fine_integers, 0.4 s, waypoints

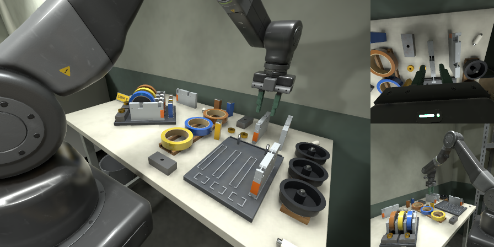R 619 -232 103, 0 0 -100, -10 -100 0, 36. Base. Camera 21 -290 331, 75 47 -46, 54 -84 1
61926,-23216,10281,31366,-1561,2,3559,0,0,0

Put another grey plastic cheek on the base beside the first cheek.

62035,-23279,4162,31369,-1561,-12,3559,2,-4,-1
